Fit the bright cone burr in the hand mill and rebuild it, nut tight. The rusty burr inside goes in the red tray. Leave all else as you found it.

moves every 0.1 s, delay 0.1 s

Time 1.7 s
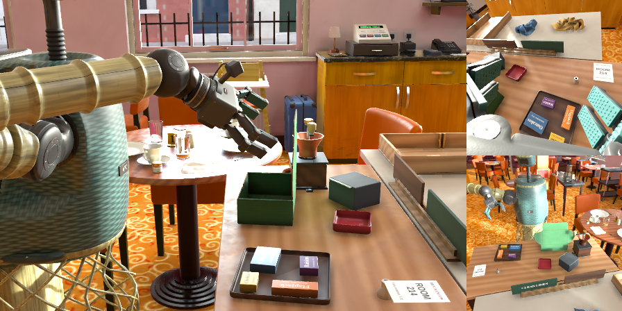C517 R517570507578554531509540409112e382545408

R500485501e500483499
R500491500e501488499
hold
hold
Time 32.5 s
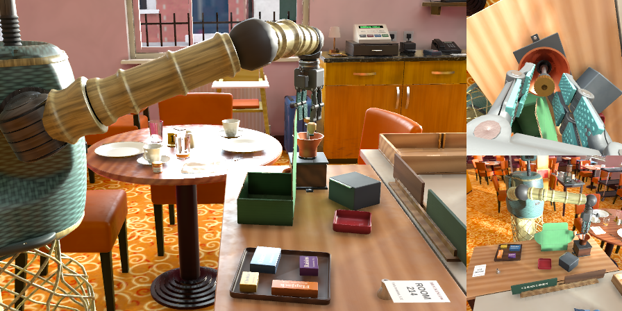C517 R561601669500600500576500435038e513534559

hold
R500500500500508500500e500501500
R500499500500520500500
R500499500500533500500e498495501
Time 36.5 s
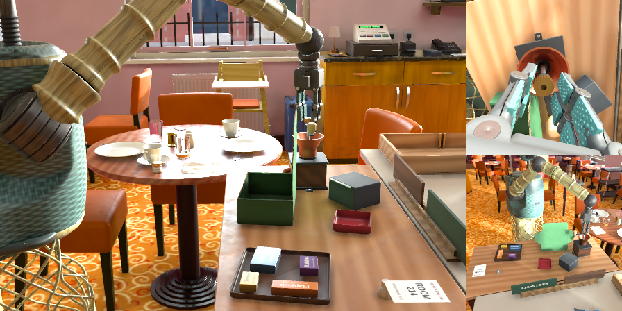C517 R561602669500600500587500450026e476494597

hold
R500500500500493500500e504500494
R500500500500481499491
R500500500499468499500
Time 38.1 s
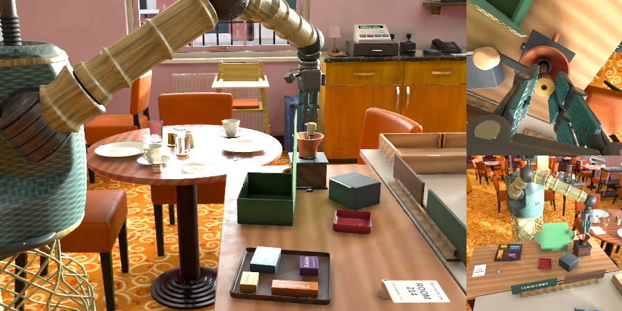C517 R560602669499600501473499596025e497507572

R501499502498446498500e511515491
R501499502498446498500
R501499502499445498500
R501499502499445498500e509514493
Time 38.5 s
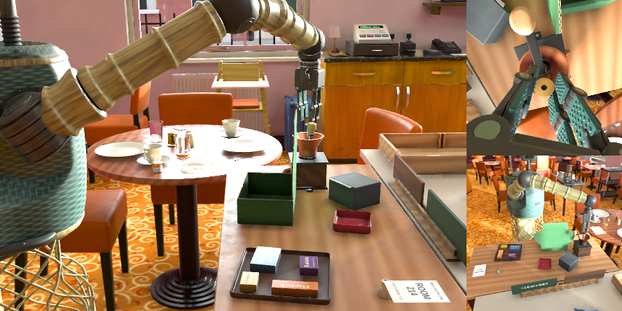C517 R561602668499600501412498547025e503514567

R500499502499446497500
R500499502500446497500e508513493
R500499502500446497500
R500499502500446497500e507512494
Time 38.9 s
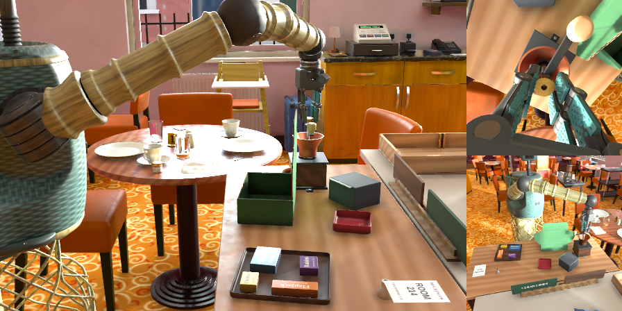C517 R561602668498600500405498469025e507521564

R499499502500446497500
R499499502501446498500e506510493
R499499502501445498500
R499499502501445498500e506512493
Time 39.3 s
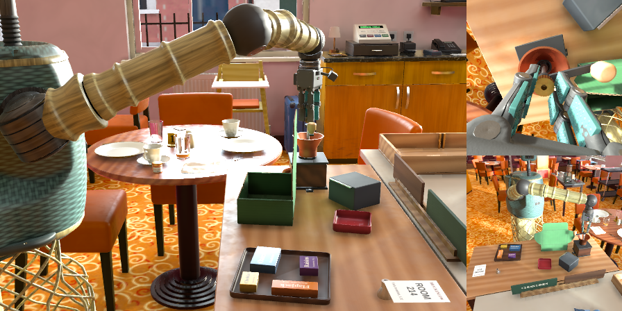C517 R561602669499600499456499410025e510526562

R499499502501445499500
R499498501501447499500e506512494
R499498501500447499500
R499497501500452499500e504509496
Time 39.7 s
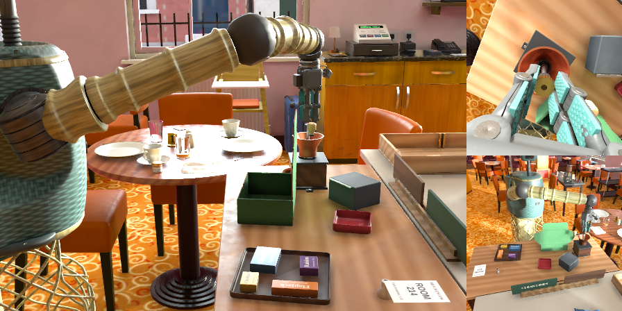C517 R561602669500600499535499406025e512531560

R499497501500461499500
R499496501500473499500
R499496501500487499500
hold
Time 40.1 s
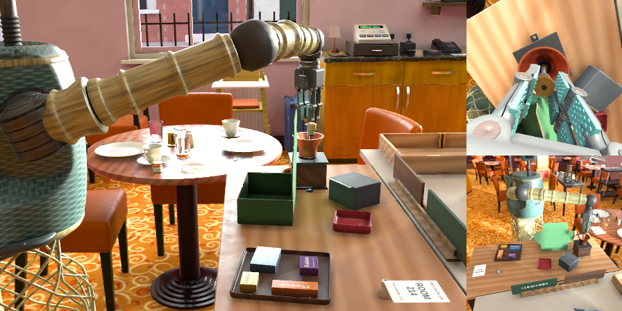C517 R561601669500600500576500435025e513535559

hold
R499498500500501499512
R499499500500503499500
R500499500500513499500e499498499
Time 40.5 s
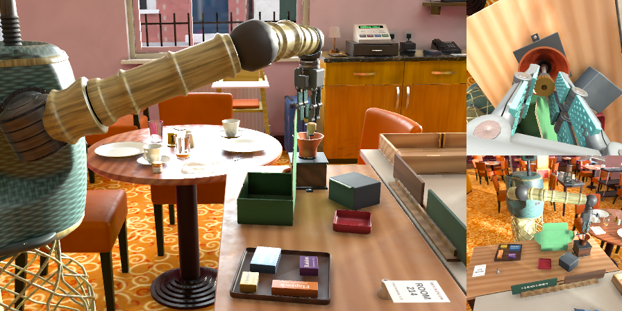C517 R561601669500600500576500435033e513535559

R500501500500525500500
R500501500501537500500e498494501
R499500500501547500500
R499500500501552500500e496490503
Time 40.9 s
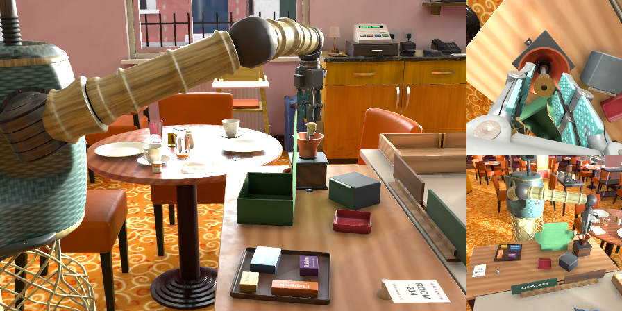C517 R561601669501600500542500409037e513533559

R500500501501553500500
R500500501501554500500e495489504
R500499500501554500500
R499499499501554501500e495488505
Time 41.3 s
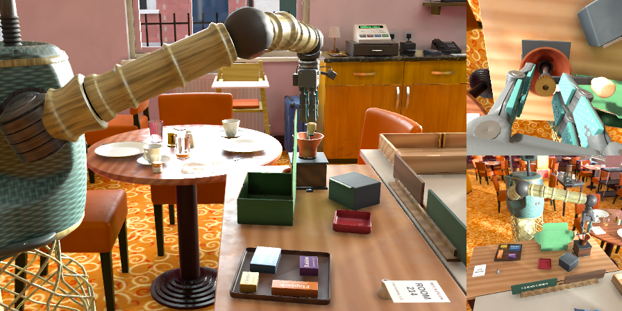C517 R561602669501600500464500407037e510528560

R500499500501554501500
R500500500501554500500e493486506
R500499501500554500500
R499499500501554500500e493487507
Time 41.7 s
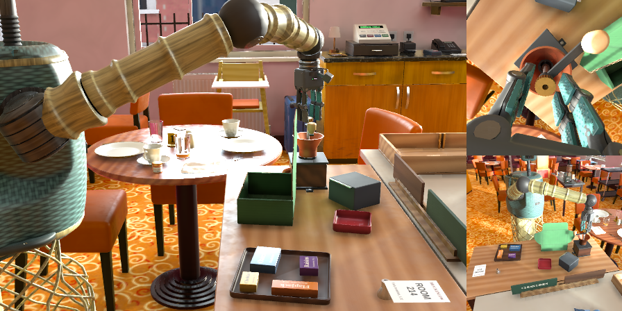C517 R561602669501600500408501461037e508522563

R500499500501554500500
R500500500501554500500e492487507
R499500500501554501500
R499500500501554501500
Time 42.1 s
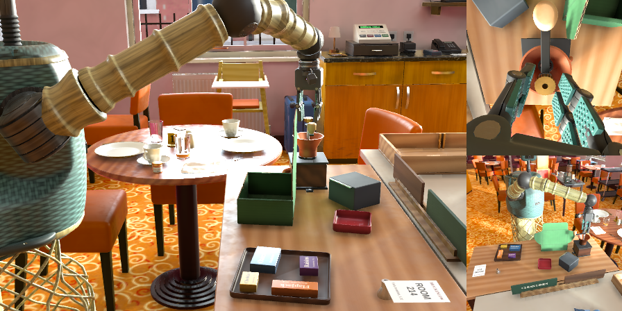C517 R561602669501600500408501540037e504516566

R500499500501554500500e488485511
R500498501501554500500
R500500500501554500500e488486512
R500499500501554500500
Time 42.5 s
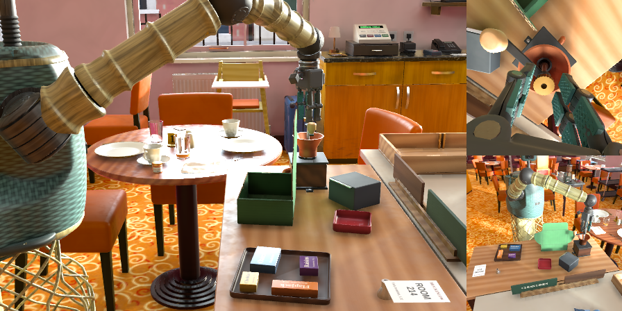C517 R561602669501600500465500594037e499510570

R499500500501554501500e487486514
R499499501501554501500
R500500500500554500500e485487517
R500499500500553500500
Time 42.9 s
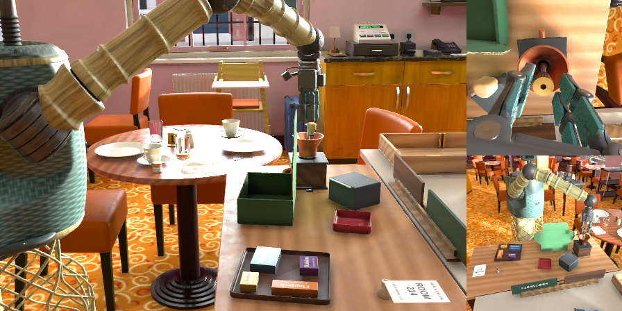C517 R561602669500600500544500590037e493503577

R500499500501554500500
R500499500501554500500e483489518
R499499500501554500500
R500500500501554500500
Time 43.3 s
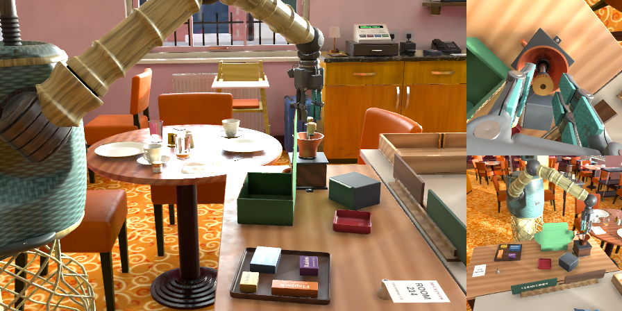C517 R561602669500600500595500531037e486498585

R500499500501553500500e482493521
R499500501501544500500
R500500500501534500500
R500499500500520500500
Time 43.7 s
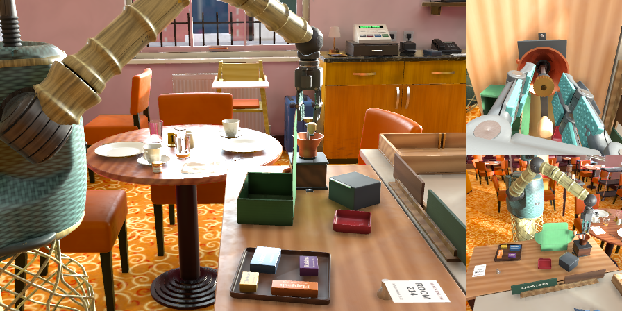C517 R561602669500600500592500461038e479495594

hold
hold
R500501500500500500482
hold
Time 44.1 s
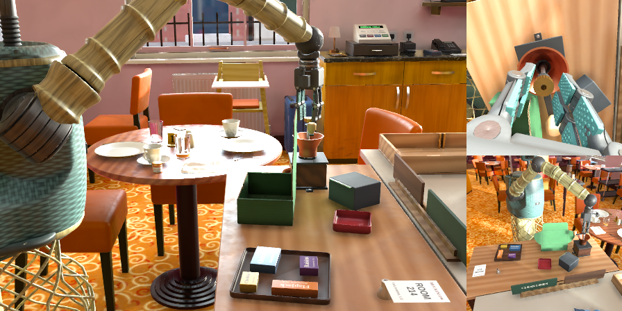C517 R561602669501600500587500450037e477495596

hold
hold
R500500500500498500500
R500500500500488500500
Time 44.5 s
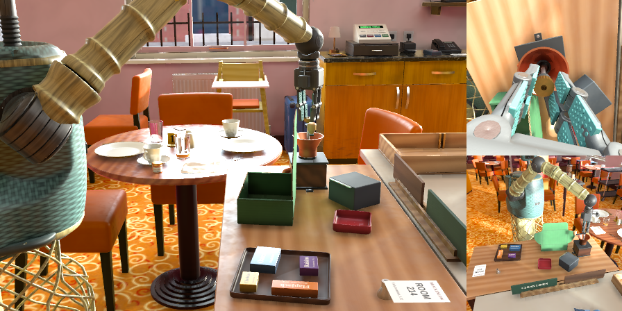C517 R561602669500600500587500450027e477495596

R500500500500476500490e510502487
R500500500499463500500
R500500500499452499500e518506479
R500500500499447499500
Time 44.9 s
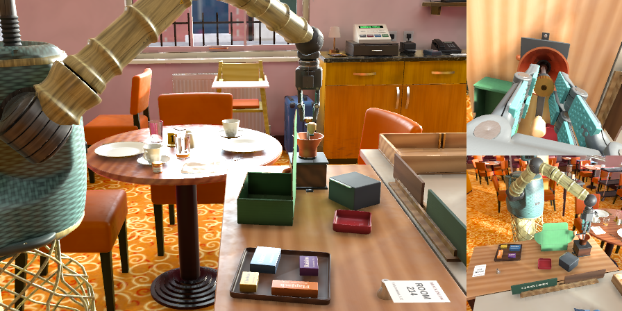C517 R561602669500600500600500490027e480496592

R501500499499446499500
R501500500499446499500e518511480
R501500500499445499500
R501500500499445499500e517513481
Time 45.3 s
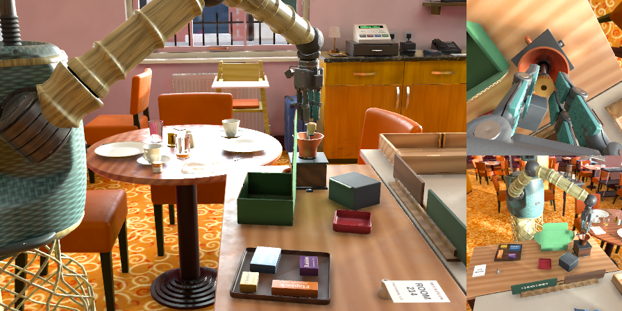C517 R560602669500600500576500565027e488499583

R502500500499446499500
R502500500499447499500e515514484
R502500501499447499500
R502500501499446499500e514515487
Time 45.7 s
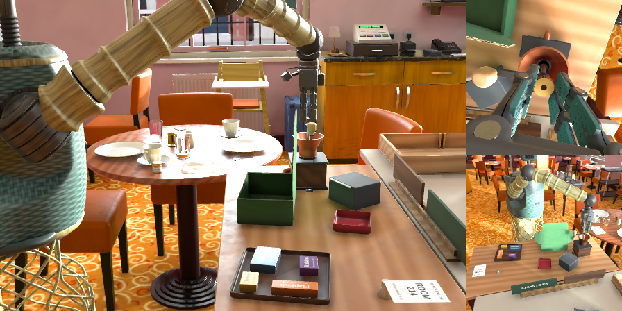C517 R560602669500600500505500600026e495505574

R502500501499446499500
R502500501499446499500e512515489
R502500502499446498500
R502500502499445498500e511516492
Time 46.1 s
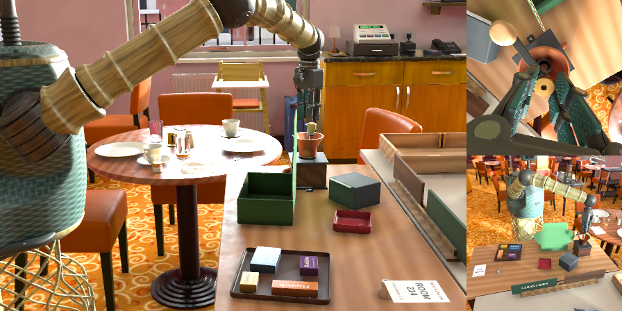C517 R560601668499600501432499573026e501511568

R501500502499446498500
R501500502499446498500e509514493
R501500502499445497500
R500500503499445497500e507513493
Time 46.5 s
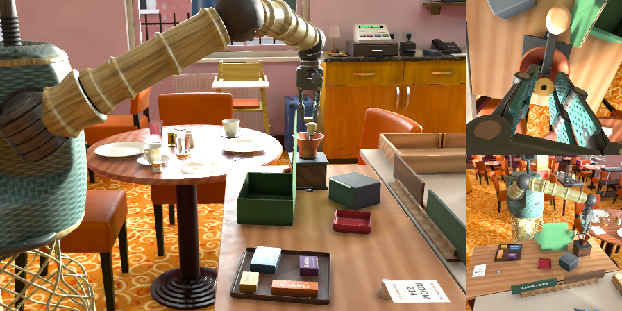C517 R561601668499600500400499501026e506518564

R500500503500446497500
R500500503500446498500e506512494
R499500502500445498500
R499500502501446498500e506511492
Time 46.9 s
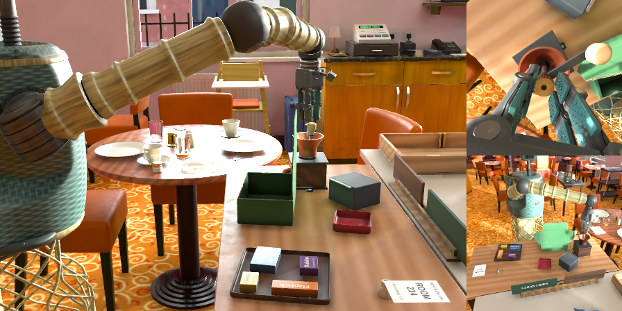C517 R561601668499600499431499428026e509525562

R499499502501446498500
R499499502500446499500e506513494
R498499502500446499500
R498498501500447499500e505511495
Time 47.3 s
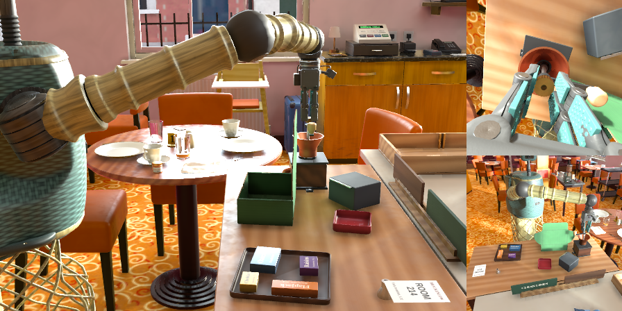C517 R561601669500600499503499400026e511530560

R498498501500448499500
R498497501500456500500
R499497501499465500500e502507499
R499497500500479500500
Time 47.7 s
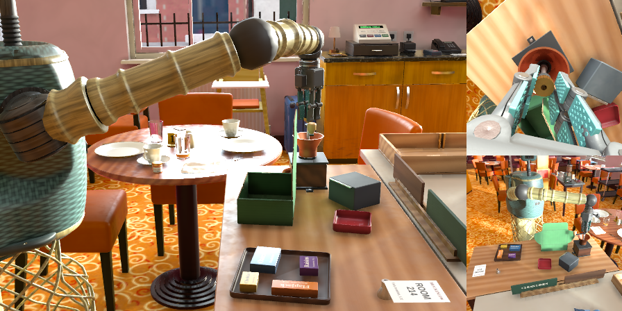C517 R561601669500600500567500426026e513534559

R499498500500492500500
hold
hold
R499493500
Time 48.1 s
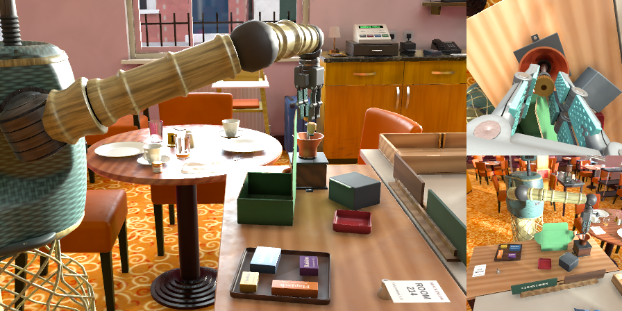C517 R561600669500600500576500435026e513535558

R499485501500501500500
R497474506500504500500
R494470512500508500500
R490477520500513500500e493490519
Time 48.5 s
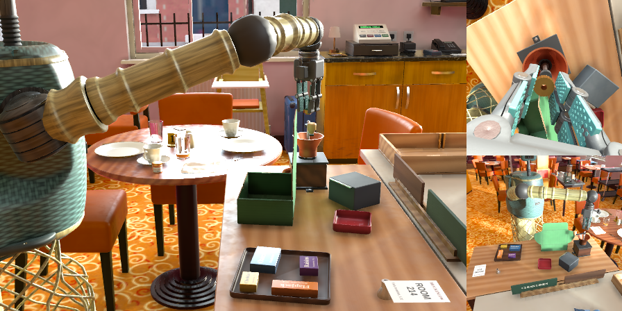C517 R560593670500600500574500432028e512532559

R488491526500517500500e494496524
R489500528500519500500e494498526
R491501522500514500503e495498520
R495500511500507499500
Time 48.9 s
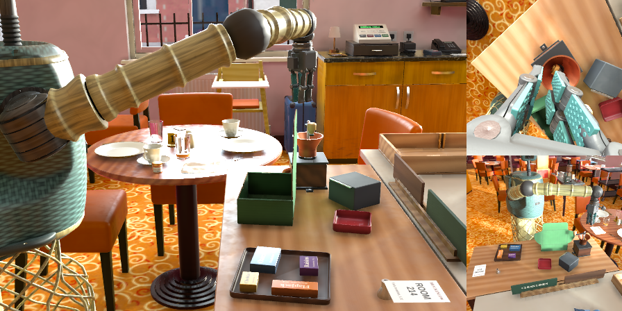C517 R556589681500600500555500416017e509529569

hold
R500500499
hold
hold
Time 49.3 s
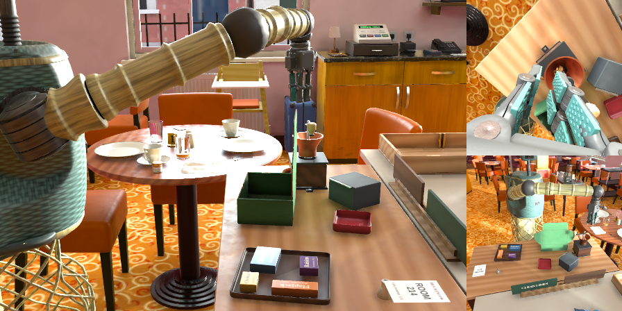C517 R556589682501600500552500414020e509528571

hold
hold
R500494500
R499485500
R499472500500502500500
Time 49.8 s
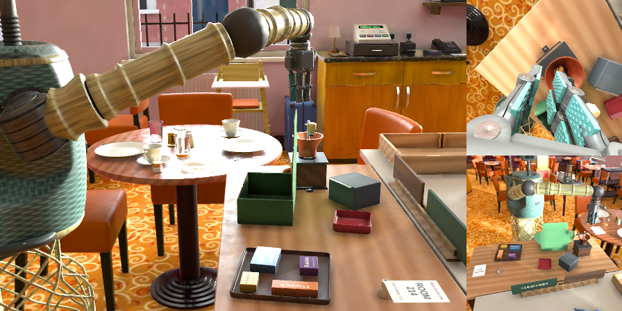C517 R556588683501600500552500415020e509528571

R499465499500505500521
R501470498500511500500e494488501
R501482496500516500500e497493499
R502493495500518500500
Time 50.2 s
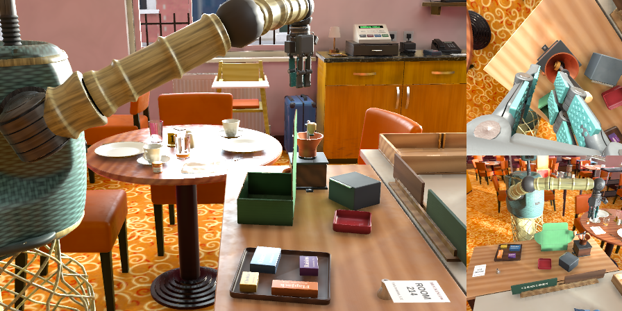C517 R555576682501600500545500410034e506522572

R502497495500518500500
R501497496500518500500
R501499496500519500500
R502501496500519500500
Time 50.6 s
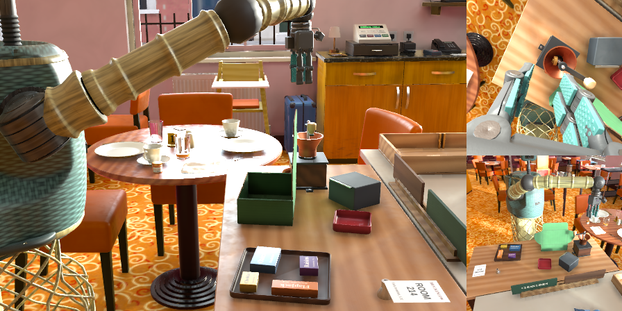C517 R556573680501600500519500402041e505520571

R502500496501518500500e501499496
R501499496501518500500
R501500496500518501500
R501500496500518501500
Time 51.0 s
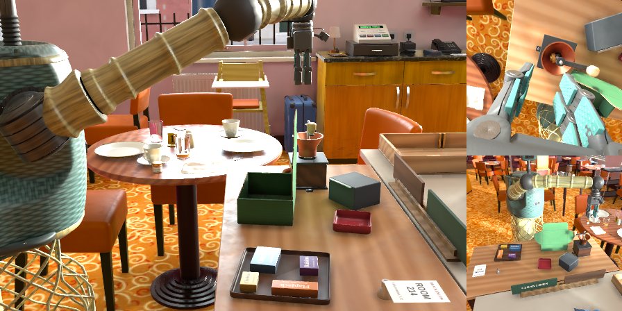C517 R557574678501600500491500400041e505518569

R501500497500519500500
R502499496500518500500
R501499496500518500500
R501500496501518500500e500497496
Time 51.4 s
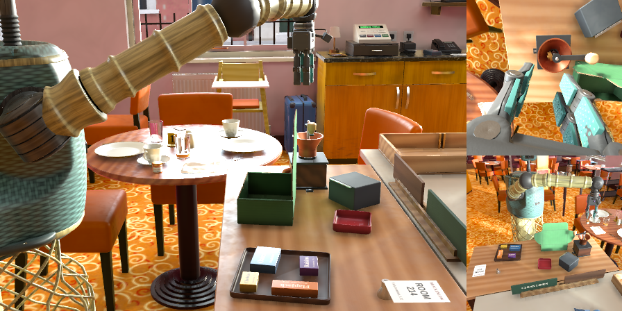C517 R558574677500600500464500407041e503516569

R501500496500518500500e500498496
R502499495500519500500e499497497
R502499496500519500500
R501499496500518500500
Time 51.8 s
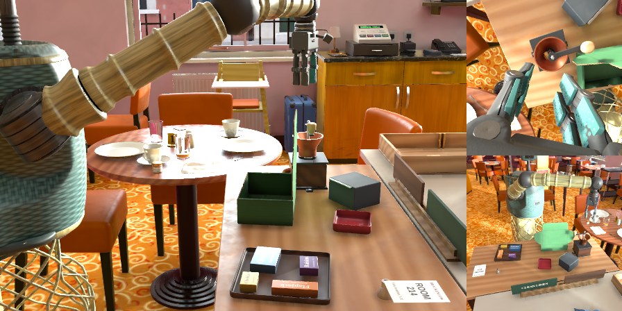C517 R558574675500600500440500420041e503515568

R501499496501518500500
R502500496501518500500
R502500496500518500500
R501500496500519500500e499497498
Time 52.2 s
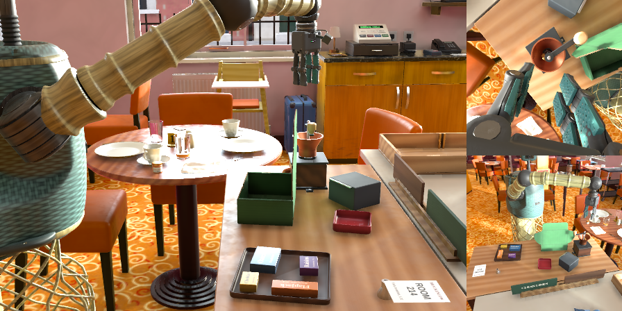C517 R559574673500600500420501439041e502512566

R501499496500519500500
R502500496500518501500
R502500496500518501500
R501502496500518500500
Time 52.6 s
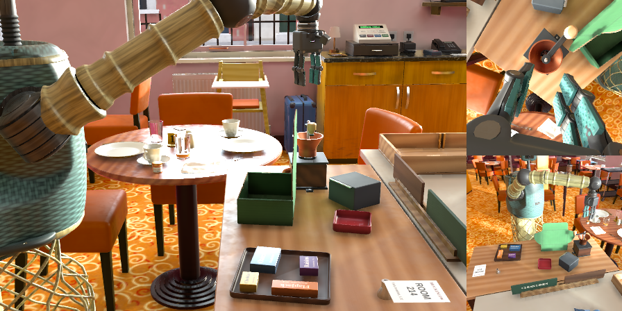C517 R560573671500600500407500464041e501511566

R501503496501518500500
R501509496501518500500e501500496
R502517497500517500500e502503497
R502529498500511500500e505508498
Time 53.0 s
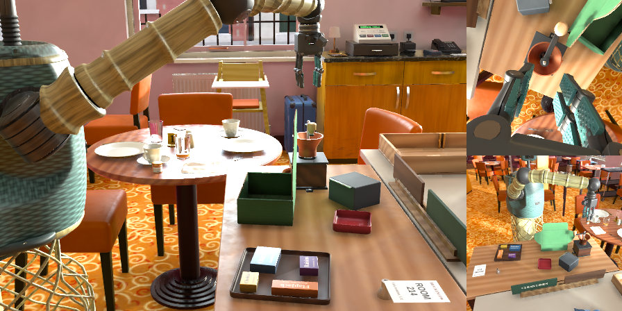C517 R560575669500600500400500491041e500509565

R500537500e507512498
R500542500500501500500e508514499
R500542500e509515500
R500538500
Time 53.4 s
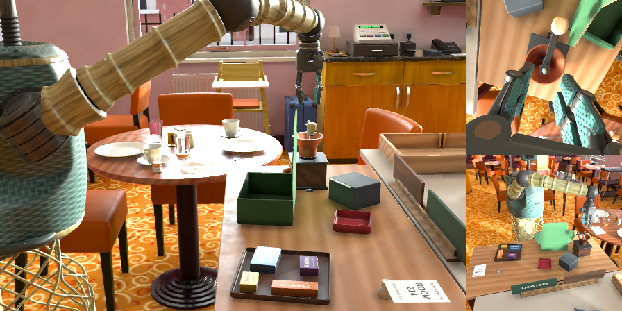C517 R561590669500600500400500501041e503514564

R500533500
R500525500
R499516501
R499507501
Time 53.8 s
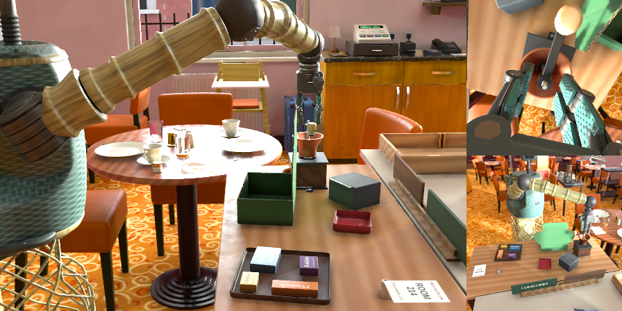C517 R561605669500600500400500501041e506519565

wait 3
R500500500
hold
R499500499
R499500499500500500469
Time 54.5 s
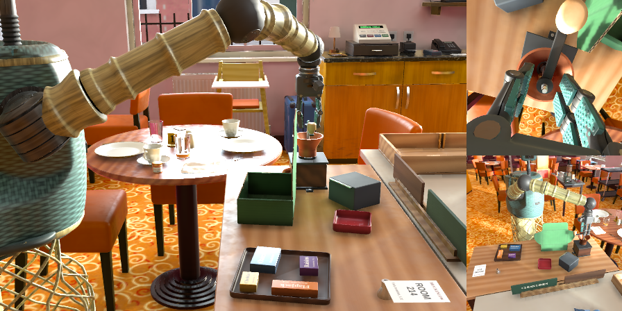C517 R561607669500600500400500501041e506519565

hold
hold
hold
hold
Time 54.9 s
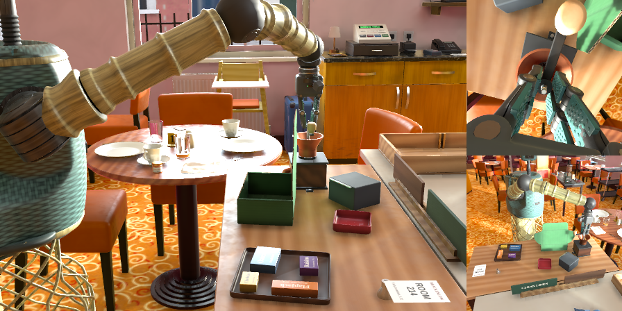C517 R561607668500600500400500501018e506519565

hold
R499497501
R499491501
R499484500e498496498
R499478500e497494497
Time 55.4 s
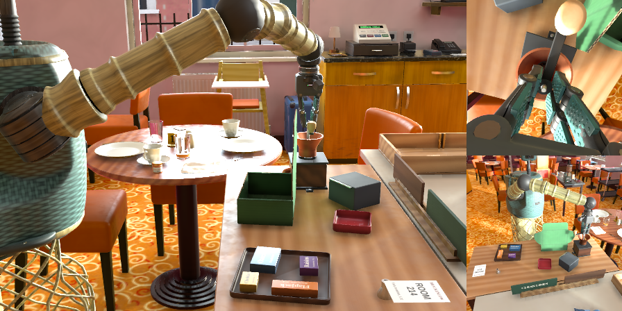C517 R561605669500600500400500501018e506519565

R491476500500497500500e495489495
R476477500500493500500e493483491
R462485500499490500500e493483488
R454497500499487500500e494486488
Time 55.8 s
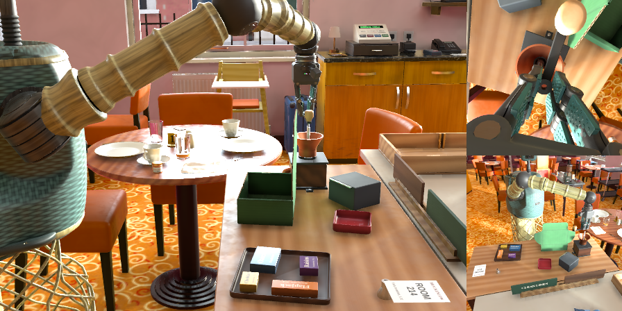C517 R556596669500600501400500496018e504514562

R451505501500485500500e496489488
R450507501500485501500e496491490
R451509500500485501500e497494493
R451514500499484501500e499498495
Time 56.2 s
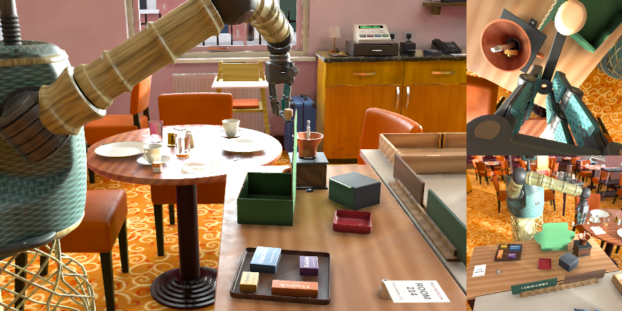C517 R536596669501600500403501475018e501508557

R458522501499483501500
R469532501500483501500
R481542501500483501500e510518504
R491548500500484500500e513524506
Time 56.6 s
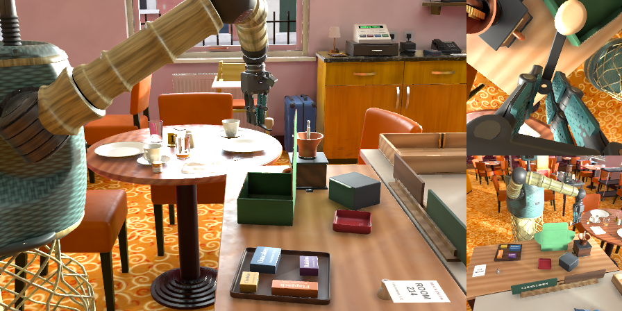C517 R518606670500600500412500452018e501509557

R497550500500485500500e514527507
R499551500500485500500e513528508
R500550500500489500500e511527510
R500550501e509525511
